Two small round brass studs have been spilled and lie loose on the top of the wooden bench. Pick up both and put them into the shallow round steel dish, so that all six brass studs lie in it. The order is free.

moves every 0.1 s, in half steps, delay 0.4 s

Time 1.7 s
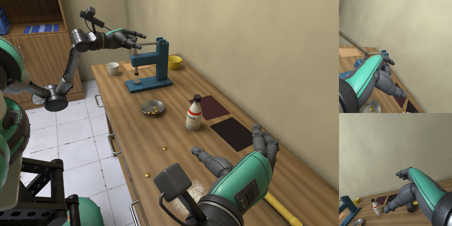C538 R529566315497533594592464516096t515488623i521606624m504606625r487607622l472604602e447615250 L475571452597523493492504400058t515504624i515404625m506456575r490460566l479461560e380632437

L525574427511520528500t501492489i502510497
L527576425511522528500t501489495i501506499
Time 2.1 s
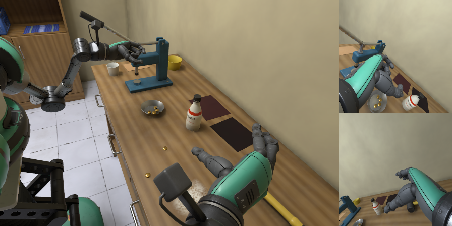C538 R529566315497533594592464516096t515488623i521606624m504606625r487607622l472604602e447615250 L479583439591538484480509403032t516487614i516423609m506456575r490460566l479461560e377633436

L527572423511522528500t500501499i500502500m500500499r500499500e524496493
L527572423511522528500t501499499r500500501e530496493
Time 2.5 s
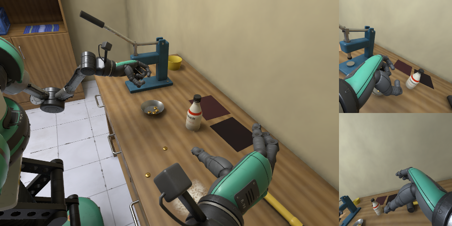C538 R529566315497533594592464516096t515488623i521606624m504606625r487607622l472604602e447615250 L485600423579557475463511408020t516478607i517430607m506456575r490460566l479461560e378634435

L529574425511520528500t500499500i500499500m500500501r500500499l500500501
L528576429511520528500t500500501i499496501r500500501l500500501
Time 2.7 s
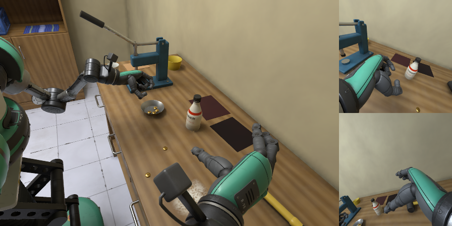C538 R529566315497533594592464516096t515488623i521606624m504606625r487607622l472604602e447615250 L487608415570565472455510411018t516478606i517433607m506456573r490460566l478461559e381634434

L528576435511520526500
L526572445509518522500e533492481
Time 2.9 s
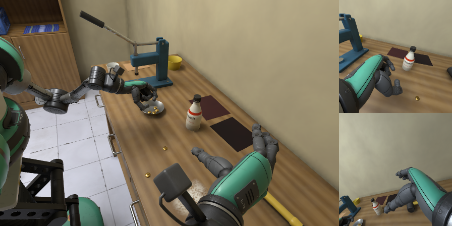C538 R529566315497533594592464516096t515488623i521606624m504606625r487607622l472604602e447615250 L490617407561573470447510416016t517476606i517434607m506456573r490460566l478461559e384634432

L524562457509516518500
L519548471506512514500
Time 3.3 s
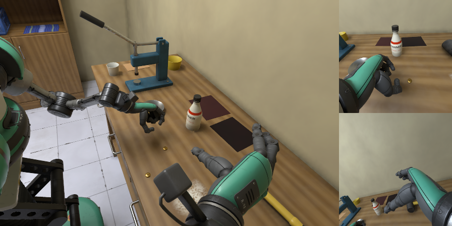C538 R529566315497533594592464515096t515488623i521606624m504606625r487607622l472604602e447615250 L495634392541586469434504425015t517474607i517432607m506456574r490460566l478461560e392633426

L502506498
hold
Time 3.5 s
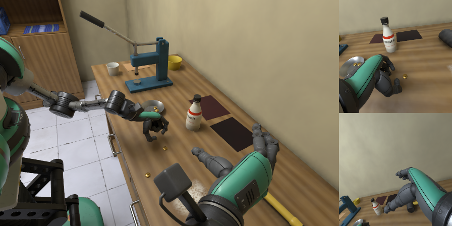C538 R529566315497533594592464516096t515488623i521606624m504606625r487607622l472604602e447615250 L498640388534589470430502429015t517474607i517432607m506456574r490460566l478461560e395632425

hold
hold
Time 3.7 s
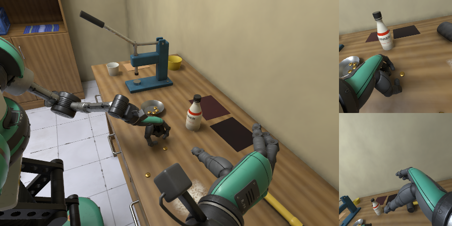C538 R529566315497533594592464516096t515488623i521606624m504606625r487607622l472604602e447615250 L499643386529591470428500430015t517474607i517432607m506456574r490460566l478461560e397632424

hold
L510506496
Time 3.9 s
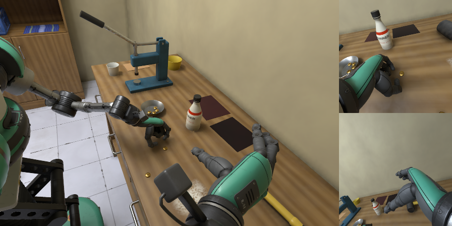C538 R529566315497533594592464516096t515488623i521606624m504606625r487607622l472604602e447615250 L499644386529591470428500431015t517474607i517432607m506456574r490460566l478461560e398631425

L518514491
L522520489
L520524491
L514524494
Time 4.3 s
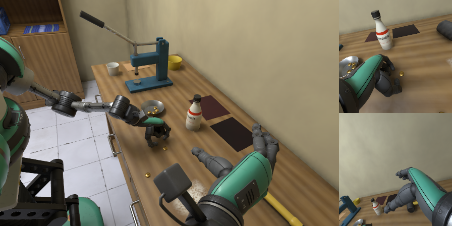C538 R529566315497533595592464516096t515488623i521606624m504606625r487607622l472604602e447615250 L499644386529591470428500431015t517474607i517432607m506456574r490460566l478461560e398631425

L506520498
L502510500
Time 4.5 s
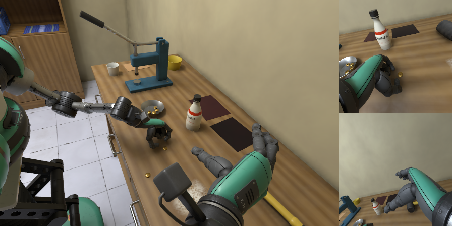C538 R529566315497533594592464516096t515488623i521606624m504606625r487607622l472604602e447615250 L501645385529591470428500430015t517474607i517432607m506456574r490460566l478461560e399631424

L500508502
hold
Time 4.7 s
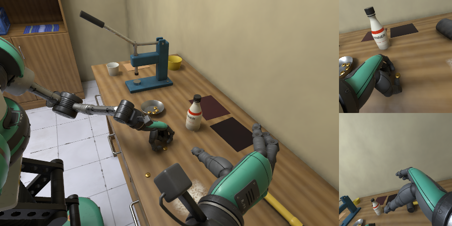C538 R529566315497533594592464516096t515488623i521606624m504606625r487607622l472604602e447615250 L503648384529591470428500431015t517474607i517432607m506456574r490460566l478461560e400631422

hold
Lt500495500i500505500
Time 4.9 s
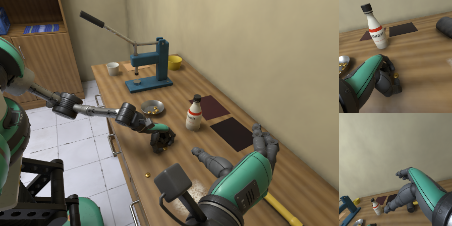C538 R529566315497533594592464516096t515488623i521606624m504606625r487607622l472604602e447615250 L504649384529591470428500431015t517474606i517432607m506456574r490460566l478461560e400631422

hold
hold
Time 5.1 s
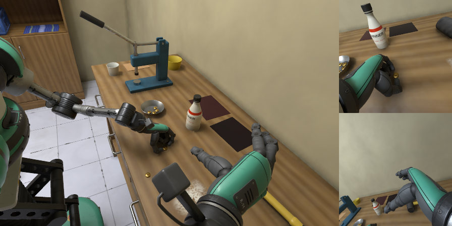C538 R529565315497533594592464516096t515488623i521606624m504606625r487607622l472604602e447615250 L504650384529591470428500431015t517474606i517432607m506456574r490460566l478461560e400631421

Li501504500
Li501504501
Lt499498501i500504501
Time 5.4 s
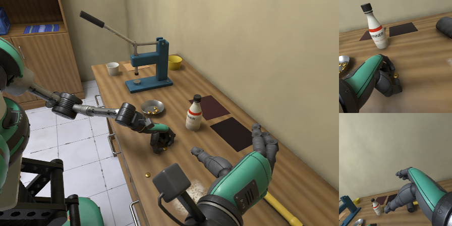C538 R529566315497533595592464516096t515488623i521606624m504606625r487607622l472604602e447615250 L504650384529591470428500431014t517474606i517433607m506456574r490460566l478461560e400631421

Lt499497501i500504501
Lt499496500i500505500
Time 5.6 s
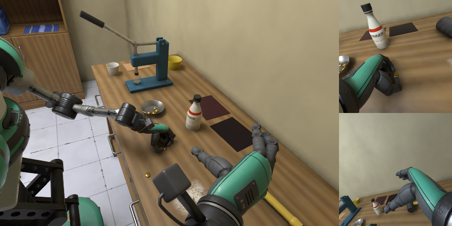C538 R529566315497533595592464516096t515488623i521606624m504606625r487607622l472604602e447615250 L504650384530591470428500431009t518471606i518436607m506456574r490460566l478461560e400631421

Lt500496500i501505500
Lt500499499i500502499r500500499
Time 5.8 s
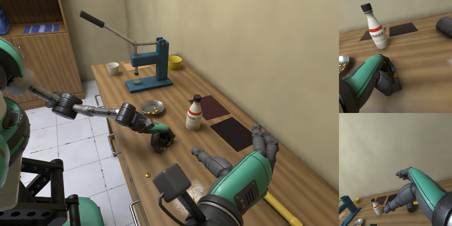C538 R529566315497533595592464516096t515488623i521606624m504606625r487607622l472604602e447615250 L504650384530591470428500431008t518470606i518438607m506456574r490460566l478461560e400631421

Lt500497498i501504497m500500497r500500497l501500498
Lt500496497i501505497
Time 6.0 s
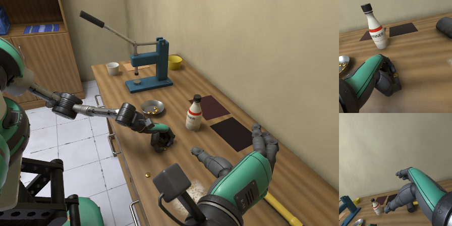C538 R529566315497533595592464516096t515488623i521606624m504606625r487607622l472604602e447615250 L504650384530591470428501431006t518469606i518440608m506456574r490460566l478461560e400631421

L498502500t500496498m500500497r500500497l501500497
L500494500m500500497r500500497
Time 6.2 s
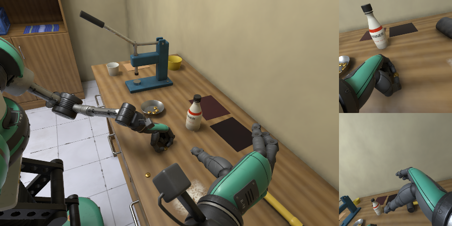C538 R529566315497533595592464516096t515488623i521606624m504606625r487607622l472604602e447615250 L504649384530591470428501431005t518469607i518440609m506456574r490460566l478461560e400631421

L500478504m500500497r500500497l501500497
L498458510500500502500t499497498i500504498m500500497r500500497
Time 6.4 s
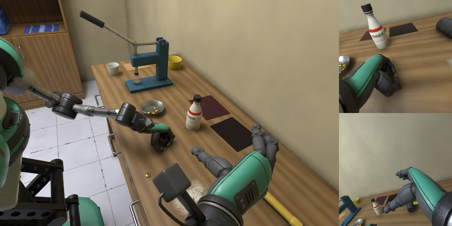C538 R529566315497533595592464516096t515488623i521606624m504606625r487607622l472604602e447615250 L504650384530591470428501431005t518469606i518440608m506456574r490460565l479461559e400631422

R498498500 L493448524502500504500t500499499i500503499m500500497r500500497l500500498e513478528
L486446547504500504500r499499499l500499499e509472542
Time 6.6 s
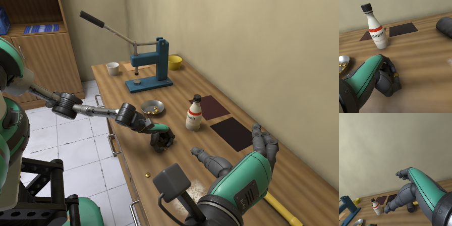C538 R529566315497533595592464516096t515488623i521606624m504606625r487607622l472604602e447615250 L504650384530591470428500431005t518468606i519440608m506456571r490460563l479461557e400631421

L480456571508500506500t500499499r499498500e496476548
L477472589508500508500m500500501l500499500e482482549
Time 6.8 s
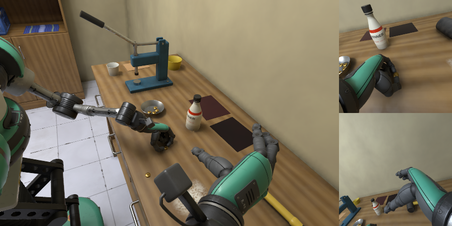C538 R529566315497533594592464516096t515488623i521606624m504606625r487607622l472604602e447615250 L504648384529591470428500430005t518468607i519440608m506456569r490460561l479461556e401631422

L475486599508500510500e472486551
L474492603508500510500e468486551
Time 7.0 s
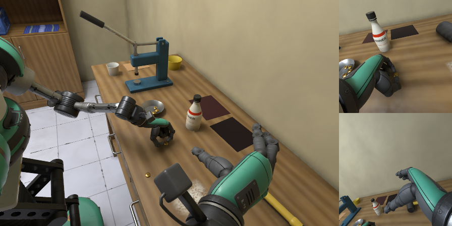C538 R529566315497532595592464516096t515488623i521606624m504606625r487607622l472604602e447615250 L503643386528591470428500431005t518468607i518440608m506456567r491460560l479461554e402629424

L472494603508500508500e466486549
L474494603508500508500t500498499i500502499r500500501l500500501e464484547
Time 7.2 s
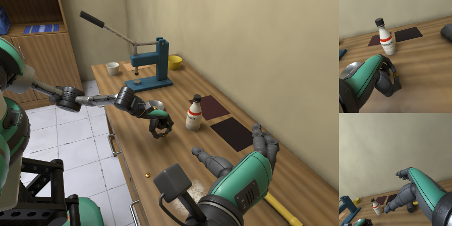C538 R529565315497533595592464516096t515488623i521606624m504606625r487607622l472604602e447615250 L501638393527593473428500430005t518468607i518440608m506456566r490459559l479460554e402626429

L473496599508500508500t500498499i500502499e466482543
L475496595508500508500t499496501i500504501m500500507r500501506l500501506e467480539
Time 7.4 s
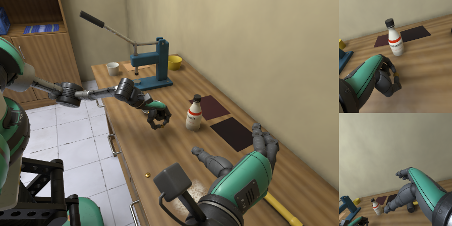C538 R529565315497533595592464516096t515488623i521606624m504606625r487607622l472604602e447615250 L499636404524594476428500430005t518468607i518440608m506456567r490458560l479460554e399625434

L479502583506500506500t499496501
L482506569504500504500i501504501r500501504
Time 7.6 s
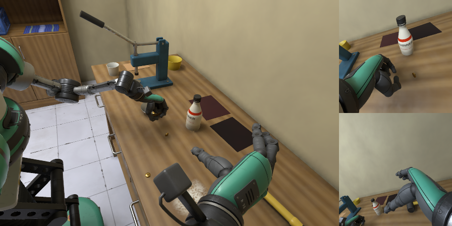C538 R529566315497533595592464516096t515488623i521606624m504606625r487607622l472604602e447615250 L495635415521595479428500430003t518467606i519442607m506456567r490458560l479460554e395623439

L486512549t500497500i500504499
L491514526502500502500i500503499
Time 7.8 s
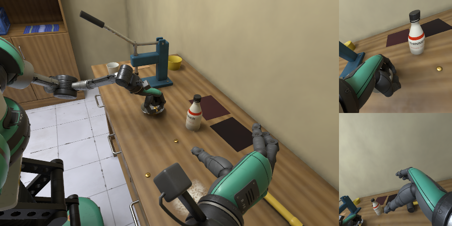C538 R529566315497532595592464516096t515488623i521606624m504606625r487607622l472604602e447615250 L493635426518597482428500430001t518466605i519443607m506456567r490458560l478460555e391621444

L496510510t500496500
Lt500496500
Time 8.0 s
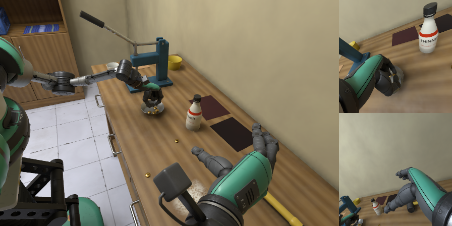C538 R529565315497533595592464516096t515488623i521606624m504606625r487607622l472604602e447615250 L490635435516597484428500431000t517463606i519446608m506457573r490459565l478461559e388620448

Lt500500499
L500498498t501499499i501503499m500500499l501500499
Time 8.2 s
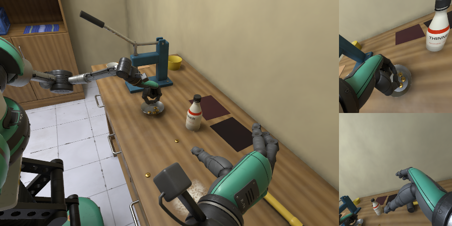C538 R529566316497533594592464516096t515488623i521606624m504606625r487607622l472604602e447615250 L489636441515598485428500431000t517462606i519448608m506456574r490460566l478461560e385619450

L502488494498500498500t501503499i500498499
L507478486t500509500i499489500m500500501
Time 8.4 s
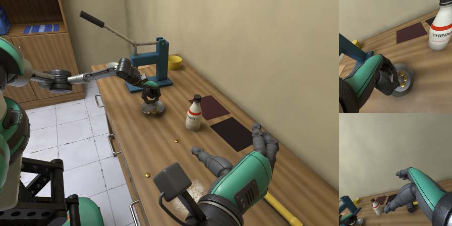C538 R529566316497533594592464516096t515488623i521606624m504606625r487607622l472604602e447615250 L488638442514598485428500431000t517461606i519448608m506456574r490460566l478461560e384619450

L517480465496498496500t500511500i498484500m500500501
L524490445494496494500t499511500i498487500
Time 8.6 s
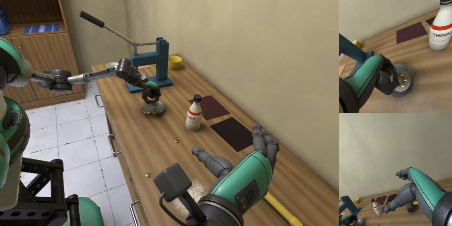C538 R529566315497533595592464516096t515488623i521606624m504606625r487607622l472604602e447615250 L488638442514598485428500431000t517460606i519448608m506456574r490460566l478461560e384619450

L533502427492496492500t500507500
L539508417492496490500
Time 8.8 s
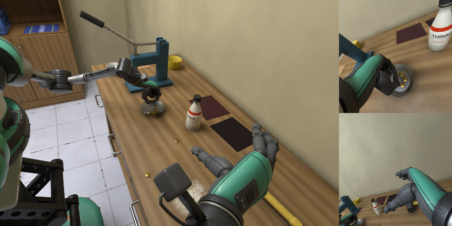C538 R529566316497533594592464516096t515488623i521606624m504606625r487607622l472604602e447615250 L488636441515598484428500431000t518462606i519447608m506456573r490460566l479461559e385619450

L543512408492496490500
L543512406492496490500
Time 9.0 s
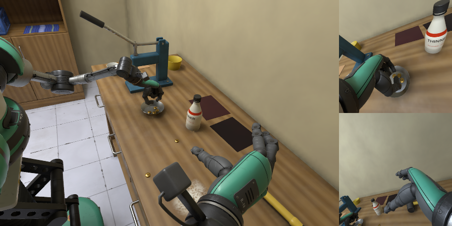C538 R529566316497533594592464516096t515488623i521606624m504606625r487607622l472604602e447615250 L491634437517597483429500430008t517470606i518436608m506456574r490460566l479461559e387619449

L543514408492496490500e538512453
L541516414492496490500e532508455
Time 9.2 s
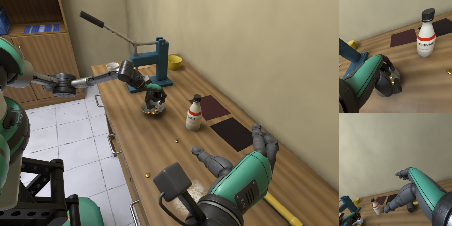C538 R529566315497533594592464516096t515488623i521606624m504606625r487607622l472604602e447615250 L495635429520596480430500429015t517474606i517432608m506456574r490460566l479461559e390621445

L534522431492496490500e525510459
L528526447494496492500e515510465
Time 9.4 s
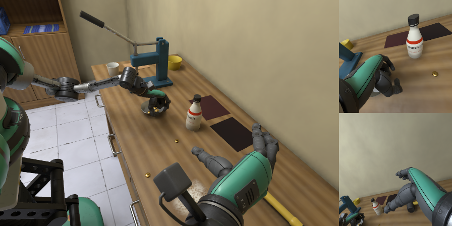C538 R529566316497533594592464516096t515488623i521606624m504606625r487607622l472604602e447615250 L499636419523595478431500428015t517475606i517432608m506456574r490460566l479461559e395623440

L519528465496498496500
L511520482496498496500
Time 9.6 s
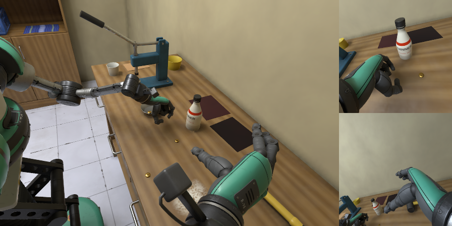C538 R529566315497533594592464516096t515488623i521606624m504606625r487607622l472604602e447615250 L504638409527593475432500427015t517475606i517432608m506456574r490460566l479461559e399624435

L504512492
hold
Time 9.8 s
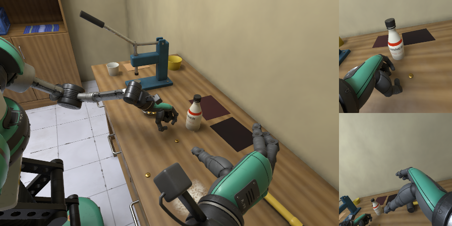C538 R529566315497533594592464516096t515488623i521606624m504606625r487607622l472604602e447615250 L508640402530591473433500426015t517475606i517432608m506456574r490460566l479461559e402625430

hold
hold
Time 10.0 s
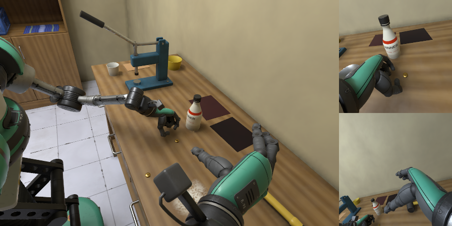C538 R529566315497533594592464516096t515488623i521606624m504606625r487607622l472604602e447615250 L510643399531591472433500425015t517475606i517432608m506456574r490460566l479461559e403626427

L510506494
L520512487
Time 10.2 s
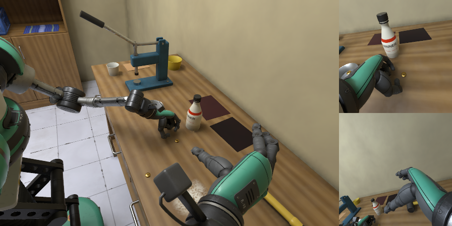C538 R529566315497533594592464516096t515488623i521606624m504606625r487607622l472604602e447615250 L510644398532590471434500425015t517475606i517432608m506456574r490460566l479461559e403627426

L523518481
L521524481
L516524487
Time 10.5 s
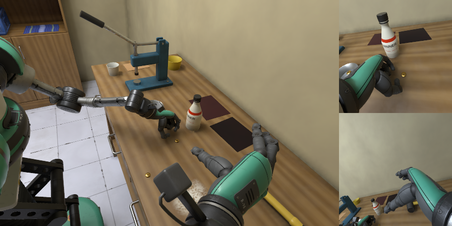C538 R529566315497533594592464516096t515488623i521606624m504606625r487607622l472604602e447615250 L510644398532590471434500425015t517475606i517432608m506456574r490460566l479461559e403627426

L508520494
L502512498
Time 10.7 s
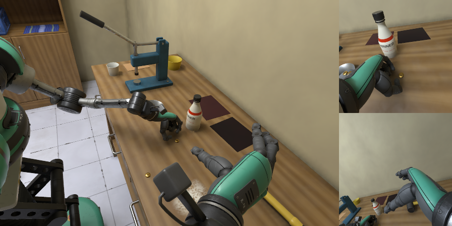C538 R529566315497533594592464516096t515488623i521606624m504606625r487607622l472604602e447615250 L513646396532590471434500425015t517475606i517432608m506456574r490460566l479461559e404626425

hold
hold
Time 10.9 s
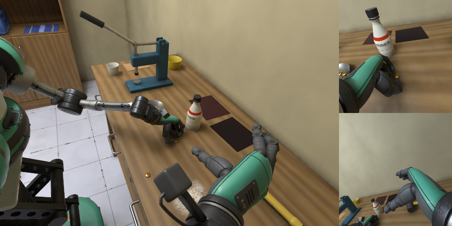C538 R529566315497533595592464515096t515488623i521606624m504606625r487607622l472604602e447615250 L515648394532590471434500425015t517475606i517432608m506456574r490460566l479461559e406626423

hold
Lt500496501i500504501
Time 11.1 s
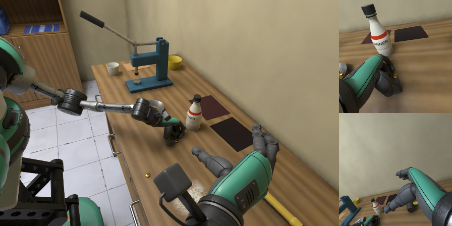C538 R529566315497533594592464516096t515488623i521606624m504606625r487607622l472604602e447615250 L516650394533590471434500425015t517475606i517432607m506456574r490460566l479461559e406626422

hold
Li501505501
Lt500497500i501505500
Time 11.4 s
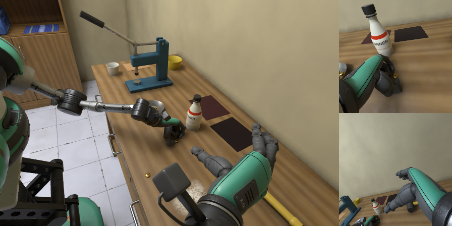C538 R529566315497533594592464516096t515488623i521606624m504606625r487607622l472604602e447615250 L516650394533590471434500425015t517475606i517432607m506456574r490460566l479461559e406626422

Li501505500
Lt499497500i500505500
Lt499497500i500505500
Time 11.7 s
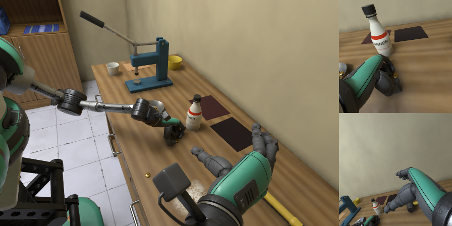C538 R529565315497533594592464516096t515488623i521606624m504606625r487607622l472604602e447615250 L516650394533590471434500425012t518473606i517434608m506456574r490460566l479461559e406626422

Lt499497500i500505500
Lt500500499i500501499
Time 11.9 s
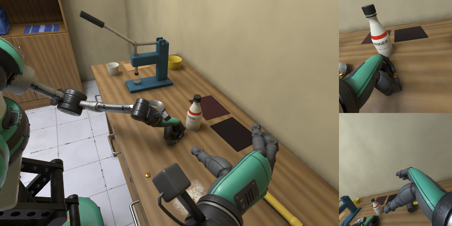C538 R529566315497533595592464516096t515488623i521606624m504606625r487607622l472604602e447615250 L516650394533590471434500425009t518471606i518437608m506456574r490460566l479461559e406626422

Lt500497498i501503498m500500498r500500498l500500499
Lt500496498i501504498m500500497r500500497l500500497
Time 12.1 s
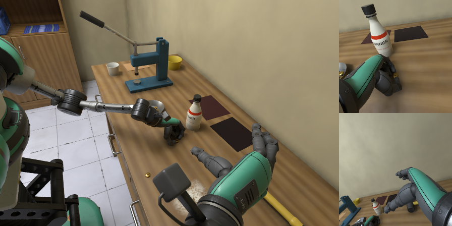C538 R529566315497533595592464516096t515488623i521606624m504606625r487607622l472604602e447615250 L516650394533590471434500425007t518470606i518440608m506456574r490460566l479461559e406626422

Lm500500497r500500497
L500502502m500500497r500500497l501500497
L500496502m500500497r500500497
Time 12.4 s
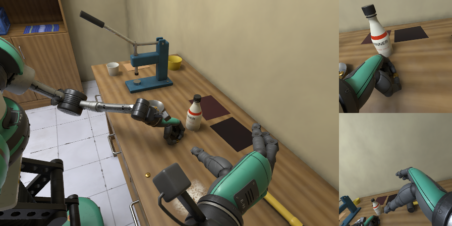C538 R529566315497533595592464516096t515488623i521606624m504606625r487607622l472604602e447615250 L516649394533590471434500425006t518469607i518441608m506456574r490460566l479461559e406626422

L498480504m500500497r500500497l501499498
L496462506500498502500t499498498m500500497r500500497l500500498
